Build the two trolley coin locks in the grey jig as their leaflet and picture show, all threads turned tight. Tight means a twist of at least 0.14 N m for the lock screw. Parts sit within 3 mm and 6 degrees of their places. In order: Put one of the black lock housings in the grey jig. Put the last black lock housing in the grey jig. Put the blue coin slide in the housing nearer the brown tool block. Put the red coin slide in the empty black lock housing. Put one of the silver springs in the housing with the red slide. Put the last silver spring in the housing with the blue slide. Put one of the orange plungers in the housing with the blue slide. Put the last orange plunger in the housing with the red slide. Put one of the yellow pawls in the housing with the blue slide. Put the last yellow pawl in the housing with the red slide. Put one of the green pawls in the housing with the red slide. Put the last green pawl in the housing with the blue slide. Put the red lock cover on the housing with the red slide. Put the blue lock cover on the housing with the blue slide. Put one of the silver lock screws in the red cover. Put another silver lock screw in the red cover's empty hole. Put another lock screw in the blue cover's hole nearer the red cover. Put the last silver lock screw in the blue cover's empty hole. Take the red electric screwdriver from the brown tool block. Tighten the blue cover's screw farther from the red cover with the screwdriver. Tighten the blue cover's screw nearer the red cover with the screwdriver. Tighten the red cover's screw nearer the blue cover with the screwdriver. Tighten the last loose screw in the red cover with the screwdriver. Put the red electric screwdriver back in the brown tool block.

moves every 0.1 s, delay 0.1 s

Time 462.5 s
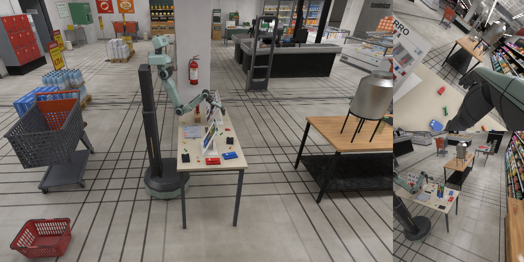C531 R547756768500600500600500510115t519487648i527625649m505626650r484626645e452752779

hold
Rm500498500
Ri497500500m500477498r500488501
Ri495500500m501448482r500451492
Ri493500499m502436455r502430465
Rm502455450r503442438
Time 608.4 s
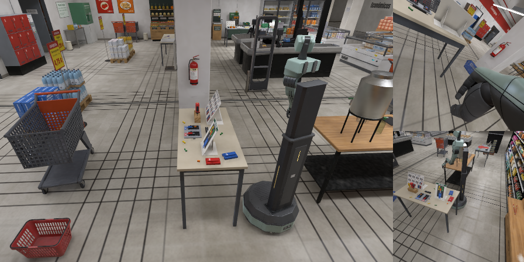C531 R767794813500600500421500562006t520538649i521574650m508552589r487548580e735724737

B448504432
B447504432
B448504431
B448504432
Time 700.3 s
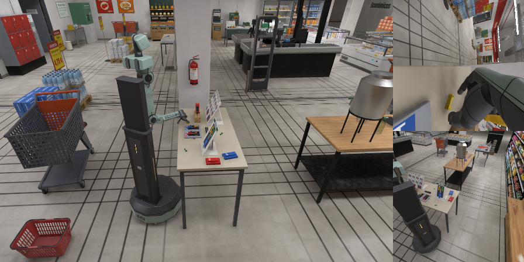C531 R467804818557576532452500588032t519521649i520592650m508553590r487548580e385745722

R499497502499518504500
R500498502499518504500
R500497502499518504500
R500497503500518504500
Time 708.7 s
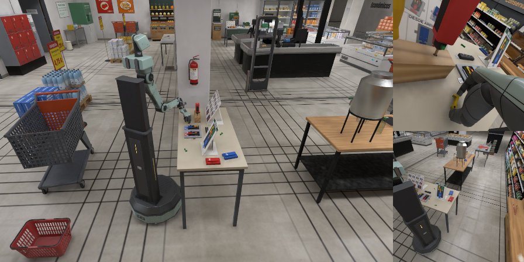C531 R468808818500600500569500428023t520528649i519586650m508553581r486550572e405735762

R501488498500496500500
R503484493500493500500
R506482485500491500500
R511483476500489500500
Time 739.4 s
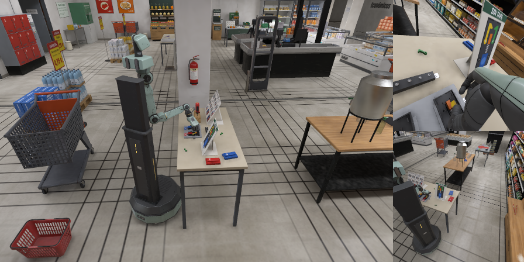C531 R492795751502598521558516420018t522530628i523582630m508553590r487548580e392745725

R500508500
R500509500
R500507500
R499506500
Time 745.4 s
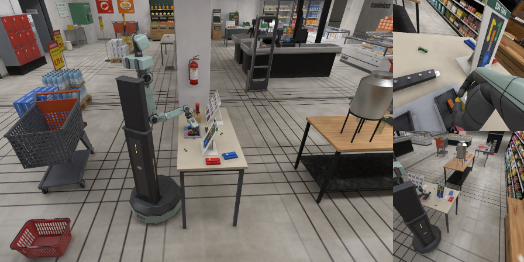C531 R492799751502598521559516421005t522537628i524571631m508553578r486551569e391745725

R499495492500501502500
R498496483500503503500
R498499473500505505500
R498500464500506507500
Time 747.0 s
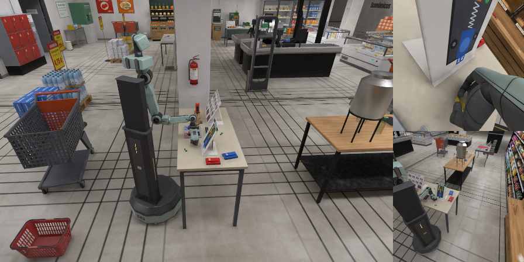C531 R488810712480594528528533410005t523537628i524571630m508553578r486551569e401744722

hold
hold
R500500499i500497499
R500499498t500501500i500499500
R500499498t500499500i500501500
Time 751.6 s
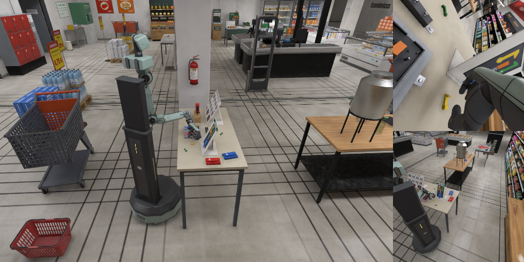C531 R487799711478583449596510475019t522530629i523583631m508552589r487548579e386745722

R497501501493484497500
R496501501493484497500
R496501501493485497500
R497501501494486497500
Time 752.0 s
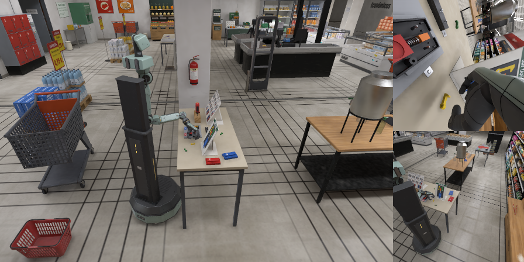C531 R486799711494578438600505496019t522530629i523583631m508552589r487548579e379745720

R497501500495488498500
R497501500496490498500
R498501500497491498500
R499500500498492498500
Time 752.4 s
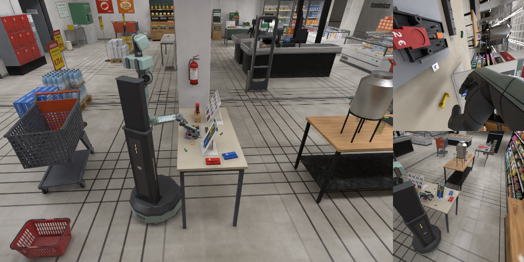C531 R486800711509573432599502515019t522530629i523583631m508552589r487548579e369744717

R498500500498494498500
R498500500498495498500
R499501499499497499500
hold
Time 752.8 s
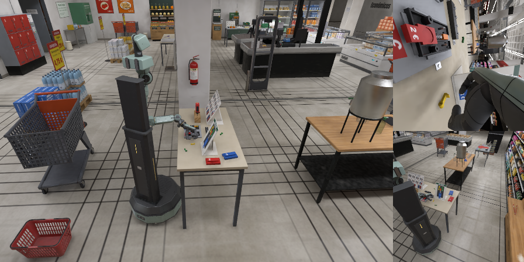C531 R485799711516571431597500522019t522530629i523583631m508552589r487548579e366743716

hold
hold
Rt500499501i500501502
Rt500493510i498509511
Rt501481519i496525518
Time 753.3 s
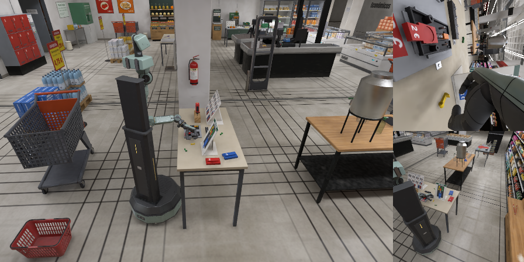C531 R485800711516571431597500522020t522529629i523584633m508552589r487548579e366743716

Rt501466517i497533514
Rt500467508i500526505
Rt497479501
Ri501507499
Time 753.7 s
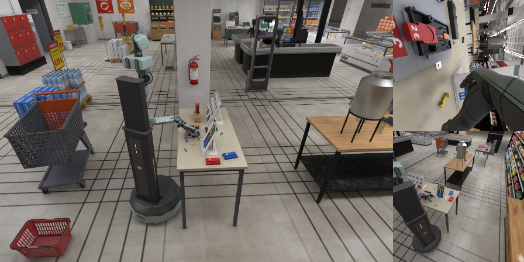C531 R485800711516571431597500522074t523493649i520620649m508552589r487548579e366743716

Rt497497499
hold
hold
R500500501500499500500t500507501i500496501
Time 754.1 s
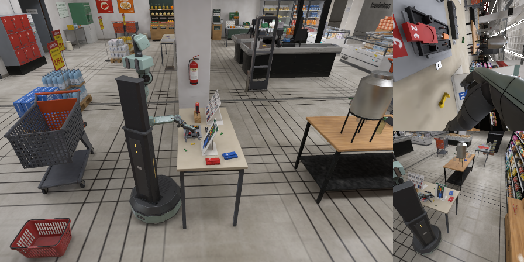C531 R485800711516571431597500522082t520488648i520626648m508552589r487548579e366743716

Rt500511501i499493502
R500501500t500512501i499491501
R500503500t500511500i500490500
R500505500t500510500i500490500
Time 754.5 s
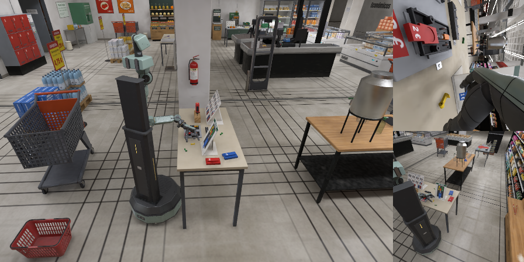C531 R485800711516571431597500523065t520500649i519616650m508552589r487548579e366743716

R500505500t500511500i500491500
R500504500t500511500i500490500
R500504500t500511500i500489500
R500504500t500508500i500489500
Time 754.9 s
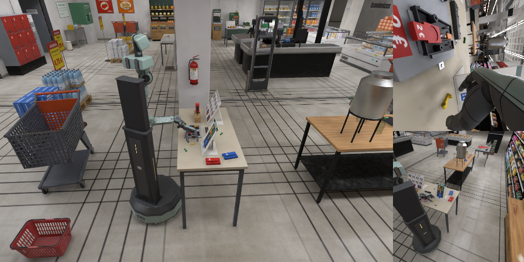C531 R485802711516571431597500523042t520515649i520601650m508552589r487548579e366743716

R500503500t500502500i500495500
Rt500502500i500495500
Rt499500500i500498500
Rt500505499i501494499m500500497r500500498
Rt500501500i500498500m500500501r500500501
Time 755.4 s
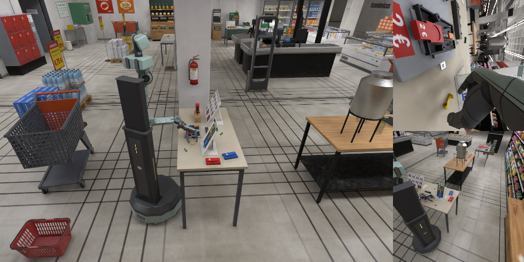C531 R485803711516571431597500523035t519519649i520594650m508552589r487548579e366744716

Rt500502500i500497500m499500500r500501500
Rt500499500i499501500m500500502r500500501
Ri500501500
Rt500499500
hold
R500503500
R500506500
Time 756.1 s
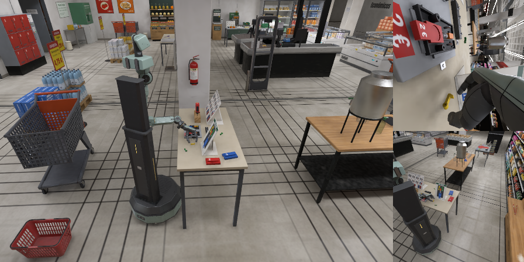C531 R485803711516571431597500523033t519520648i520592650m508552590r487548580e366744716

R500507500
R500508500
R500507500
R500505500
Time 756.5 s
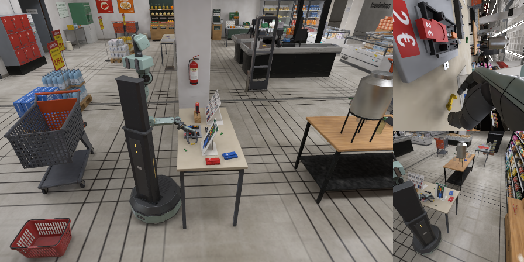C531 R485806711516571431597500523033t519520648i520592650m508552590r487548580e367744716

R500504500
R500503500
R500503500
hold
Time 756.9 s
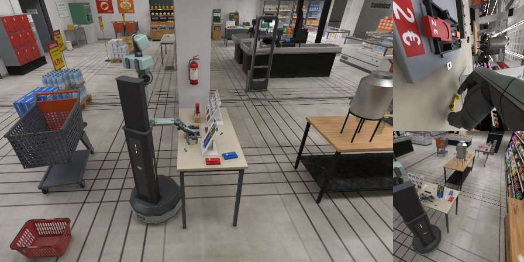C531 R486808711516571431597500523033t519520648i520592650m508552590r487548580e367744716

hold
Rt500502500i500499500
Rt500505500i500496500
Rt500505500
Rt500504500i500496500
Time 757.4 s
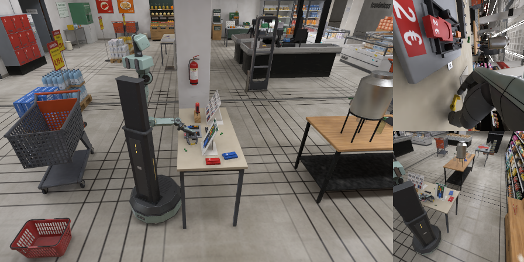C531 R486808711517571431597500523029t519523649i520590650m508552590r487548580e367744716

Rt500504500i500496500
Ri500496500
Rt500504500i500496500
Rt500504500i500496500
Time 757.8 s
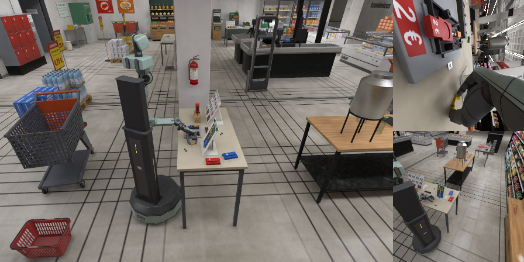C531 R486808711516571431597500523021t519528649i520585650m508552590r487548580e367744716

Rt500500501i499500500
Rt500502499i500497499m500500499r500500499
Rt500503499m500500497r500500497
Rt501505499i501495500m500499496r500500496
Rm500500496
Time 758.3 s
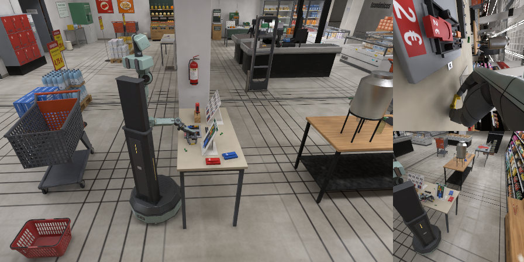C531 R486808711516571431597500523020t519528648i520584650m508552587r487548577e367744716

Rm500500497r500501497
Ri500496499m500501497
Rt500504499r500501498
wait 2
R500500499502500501500
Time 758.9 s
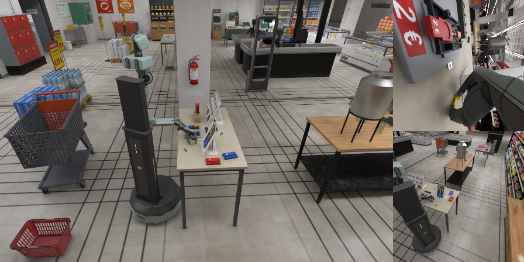C531 R486808711517571431597500523020t519528648i520583650m508553583r487550573e367744716

R500499498506500501500
R500498497510500502500
R500497496512500503500
R501497495515500504500m500500499
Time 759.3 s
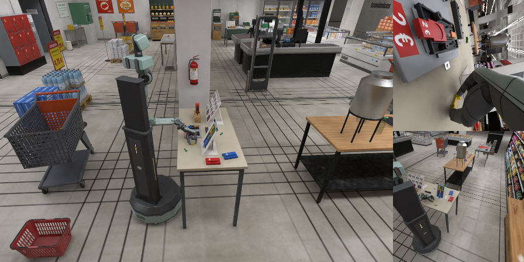C531 R485808710514578440597500523020t519528648i520584650m508553583r487550573e366744718

R502497495517500504500t501505499i501495499r500500499
R502497495517500504500m500500498
R502497494517500504500r500500498
R502498494518500504500
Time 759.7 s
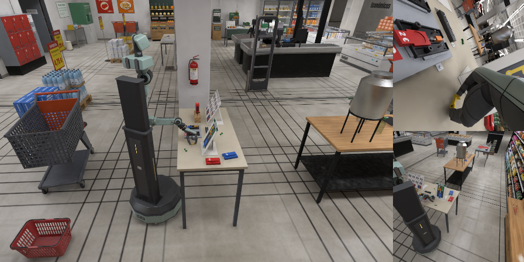C531 R486808709509592461597500523020t520529648i520583650m508553581r487550572e366744722

R502498494518500504500
R502499494518500504500
R501500495518500504500
R502500495518501504500
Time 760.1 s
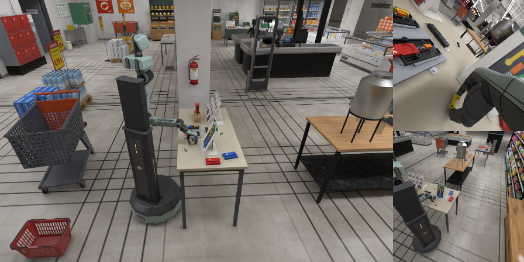C531 R486807707503599488597500524020t520529648i520583650m508553581r487550571e372745725

R501500494517501505500
R501500494517500504500
R502501495516500504500
R502501495514500504500
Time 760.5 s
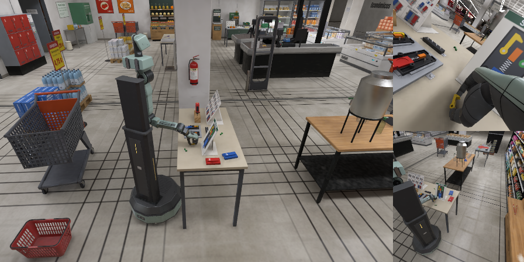C531 R487808706496599517597500523020t520529648i520583650m508553581r487550571e384745723

R501501495513500503500
R500501496511500503500
R501501497509500503500
hold
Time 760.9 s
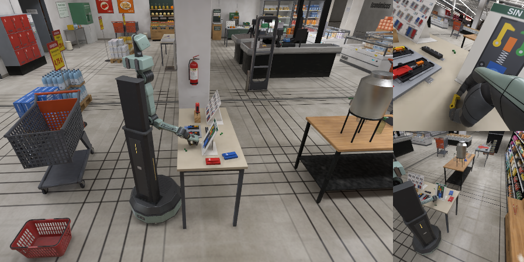C531 R487808705493594532597500523020t520529648i520583650m508553581r487550571e389745720

R500500500501500500500t500504500i500496500m500500499
Rt500501500i500499500m500500499
Rt500499500i500500499m500500501
Ri500501500m500500501
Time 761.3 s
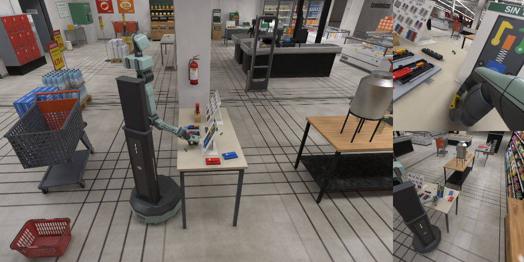C531 R487808705492593535597500523021t520528649i520584650m508553580r487550571e391745719

Rt500499500i500501500
Rt500499500i500501500
Rt500497500i500503500m500500502r500500502
Rt500493500i500507500m500500505r500499505
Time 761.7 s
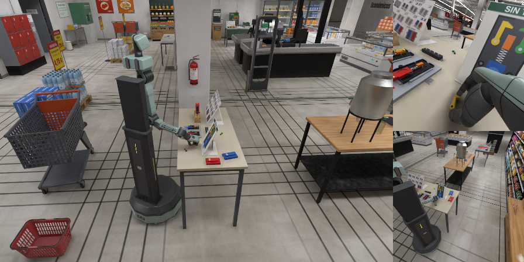C531 R487808705492594534597500523023t519527649i520585650m508553581r487550571e391745719

Rt500494500m500500506r500499506
Rm500500505r500499505
Rm499500503r500500503
Rm499500502r500500502
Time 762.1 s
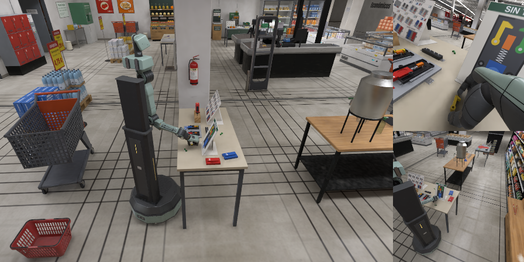C531 R487808705492594534597500523032t519521649i520592650m508552588r487548578e390745719

hold
Rm500500501r500500501
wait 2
R500498500
R500496500
R500493500495500499500
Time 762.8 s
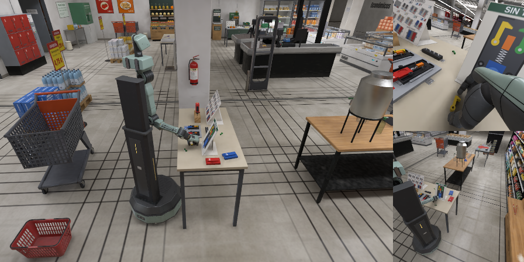C531 R487807705492594534597500523033t519520648i520592650m508552589r487548580e390745719

R500492500490500498500
R500491500489500497500
R500491500489500497500
R500492501488500497500
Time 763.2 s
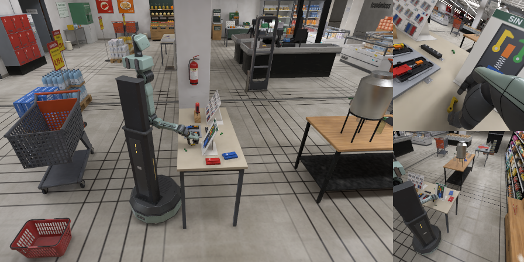C531 R487804704496598519597500523033t519520648i520592650m508552589r487548580e385745722

R500492500488500497500
R500492500489500497500
R500493501490500498500
R500495500493500499500
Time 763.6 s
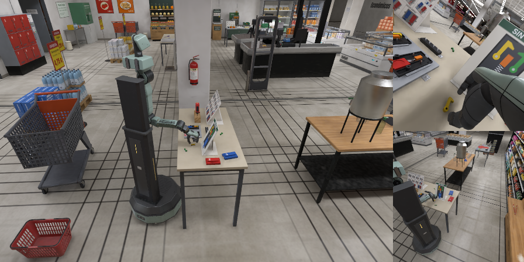C531 R487800704500600502597500523033t519520648i520592650m508552589r487548580e380745724

hold
hold
hold
hold
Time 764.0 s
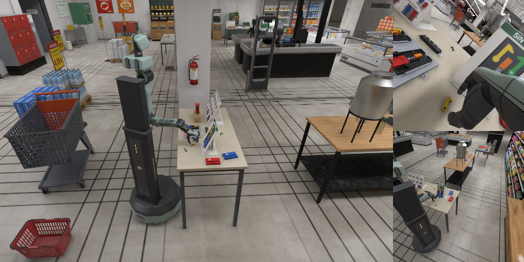C531 R487800704500600500597500523033t519520648i520592650m508552589r487548580e379745724

R499501505500499500500
R498503509500498500500
R498509508500497500500
R498515505500497500500
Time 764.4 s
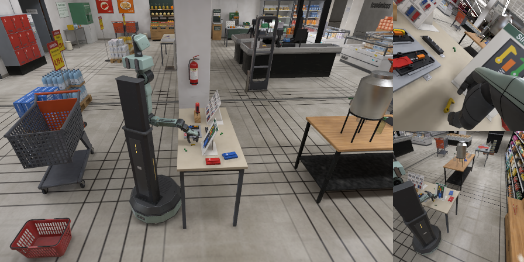C531 R487801706500600500597500525033t519520648i520592650m508552589r487548580e379745724

R499515502
R500512500
R500508500
R500506500
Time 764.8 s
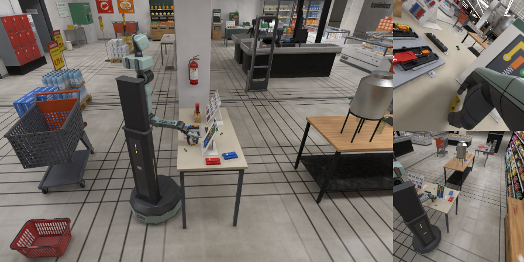C531 R486807707500600500596500527033t519520648i520592650m508552589r487548580e378745724

hold
hold
Rt500502500i499499500
Rt500505500i500495500
Ri500495500
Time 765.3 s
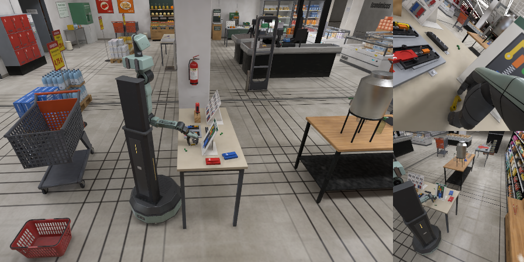C531 R486808707500600500596500527032t519521649i519592650m508552589r487548580e378745724

Rt500504500i500495500
Rt500504500i500495500
Ri500495500
Rt500504500i500495500
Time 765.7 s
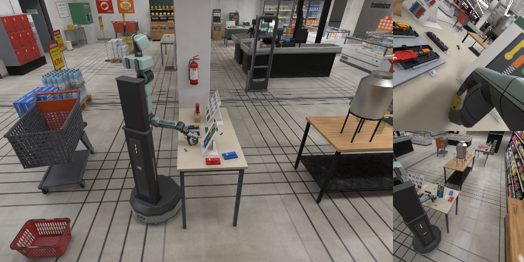C531 R486808707500600500596500527023t519526649i520585650m508552589r487548580e378745724

Rt500502499i500497499
Rt501506499i501494499m500500497r500500497
Rt501507499i501493499m500500496r500500496
Ri501493499
Rt500508499i500492499m500500496r500500497
